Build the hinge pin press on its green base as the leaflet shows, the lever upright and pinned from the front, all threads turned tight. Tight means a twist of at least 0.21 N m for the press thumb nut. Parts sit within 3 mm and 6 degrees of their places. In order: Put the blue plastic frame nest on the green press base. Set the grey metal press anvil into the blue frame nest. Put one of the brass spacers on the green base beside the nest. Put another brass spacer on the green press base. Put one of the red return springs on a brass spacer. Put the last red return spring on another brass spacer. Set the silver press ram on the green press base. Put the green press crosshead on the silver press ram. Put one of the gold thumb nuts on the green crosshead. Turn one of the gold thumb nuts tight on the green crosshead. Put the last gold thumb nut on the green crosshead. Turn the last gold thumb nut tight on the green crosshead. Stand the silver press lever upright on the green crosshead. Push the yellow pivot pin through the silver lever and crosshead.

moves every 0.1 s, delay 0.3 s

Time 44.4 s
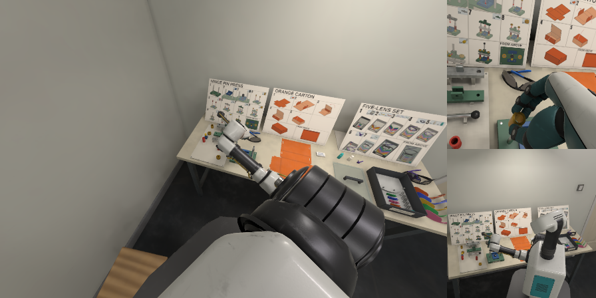C551 R520648395476594526573500569013t515532624i523559625m506560625r490543556l478542551e558623301 E459551

R499502500
hold
hold
hold
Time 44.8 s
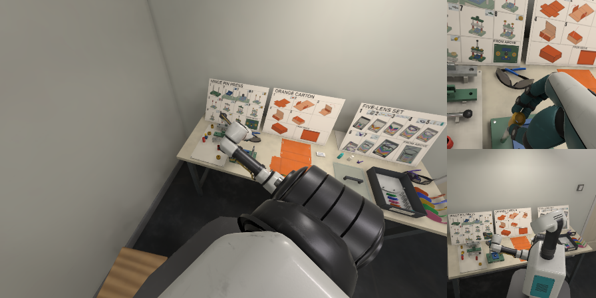C551 R523650394477594526574500567013t515532624i523559625m506560625r490543556l478542551e561622300 E459551

hold
hold
R498498499
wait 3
R499499500499500500500
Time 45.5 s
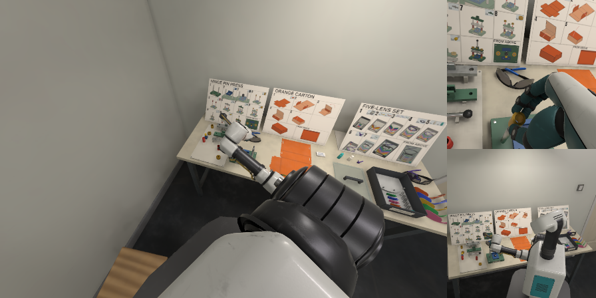C551 R523650394477594526574500567013t515532624i523559625m506560625r490543556l478542551e561622300 E459551

R499499501497499498500
R499500502
R499502501499500498500
R499504499
R499504499
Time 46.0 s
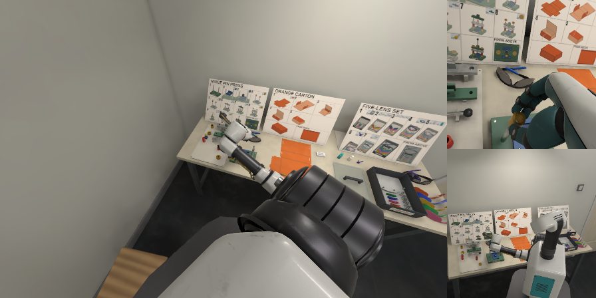C551 R522650395478595524574500568013t515532624i523559625m506560625r490543556l478542551e560622301 E459551

R499504499
R499504499
R500504499
R500504499
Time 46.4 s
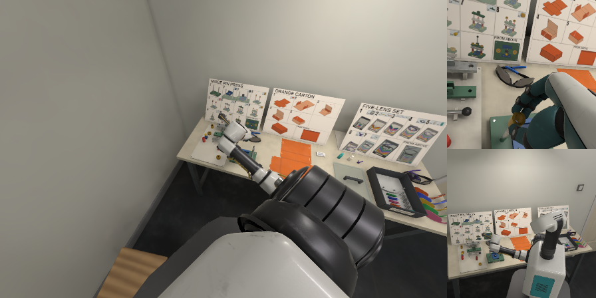C551 R522652395480595523574500568013t515532624i523559625m506560625r490543556l478542551e558623301 E459551

R499504499
R499504499
R499504499
R500504499
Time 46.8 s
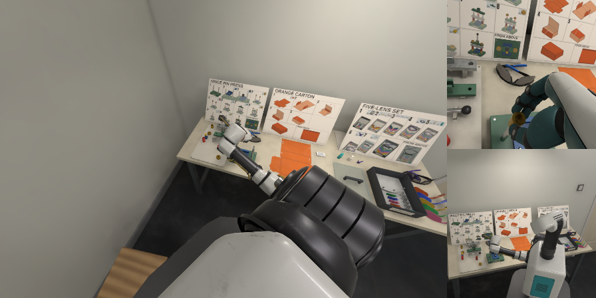C551 R522655395480595523574500568013t515532624i523559625m506560625r490543556l478542551e558624300 E459551

R500504499
R499504500
R499504500
R499504499
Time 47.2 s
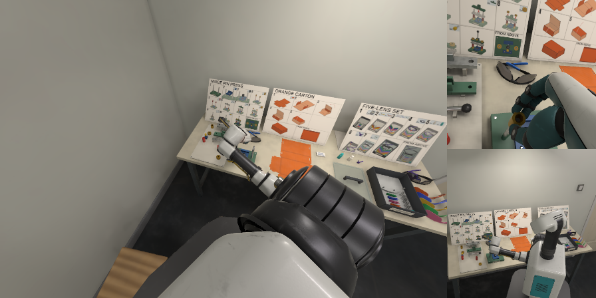C551 R522657395480595523574500568013t515532624i523559625m506560625r490543556l478542551e557624299 E459551

R499503499t500513496
hold
hold
hold
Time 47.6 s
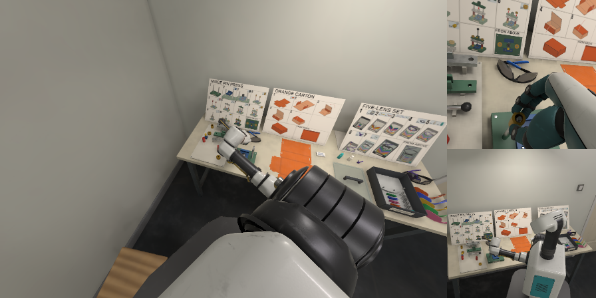C551 R522659395480595523574500568013t515532624i523559625m506560625r490543556l478542551e557625299 E459551

R499505499
R499512499
R500520499
R500524499
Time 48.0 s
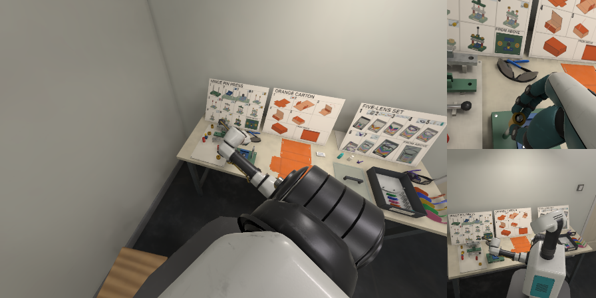C551 R522660395480595523574500568013t515532624i523559625m506560625r490543556l478542551e556625298 E459551

R499526498499500500500
R499525498
R499522499
R500519499
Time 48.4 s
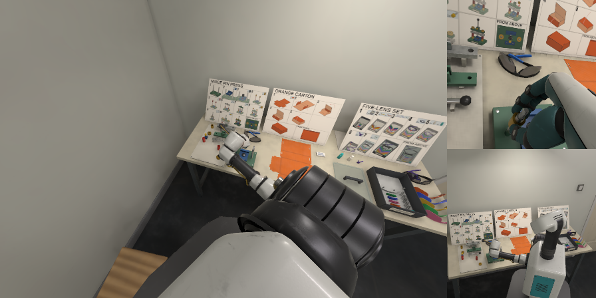C551 R522668395480595523574500568013t515532624i523559625m506560625r490543556l478542551e554626297 E459551

R500513499
R499507499
R499502499
hold
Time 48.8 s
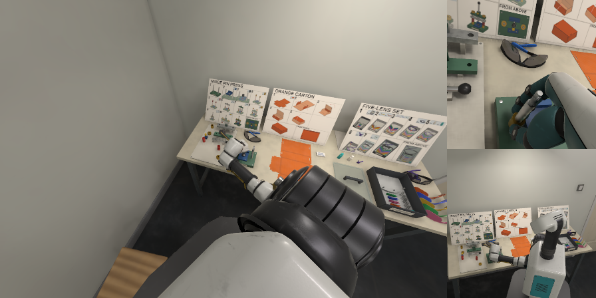C551 R522678395480595522574500568013t515532624i523559625m506560625r490543556l478542551e551627295 E459551

hold
Rt500506498i500497499m500496498
Rt500501500i500500501m500501500
Rt500498500i500502500m500502500
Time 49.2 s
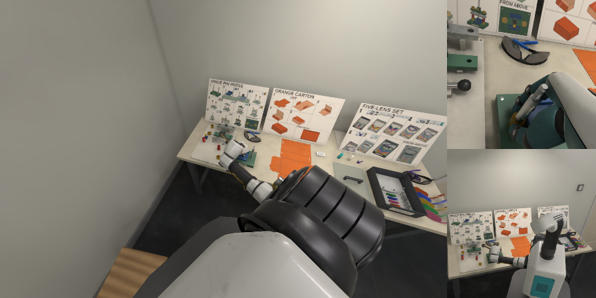C551 R522680395480595522574500568013t515532624i523559625m506560625r490543556l478542551e550628295 E459551

Rt500496500i500504500m500505500
Rt500493500i500508499m500508500r500499502l500499501
Ri500509500m500510501r500498506l501498505
Rt500497500i500505500m500511502r500499504l500499503
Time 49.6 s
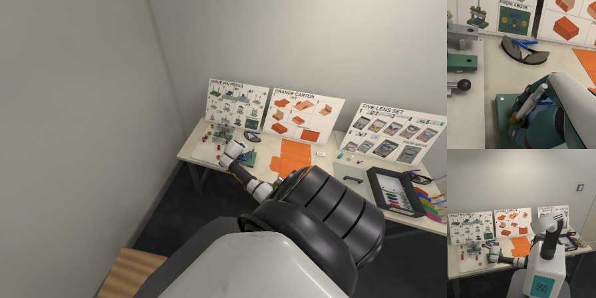C551 R522680395480595522574500568016t515530624i524561625m506561625r490543556l478542551e550628295 E459551

Rm501511502r500499502l501499505
R501495500m501512502r500499505l500499504
R503488499m501512502
R504477498500498500500m501510502r500500504l500500502
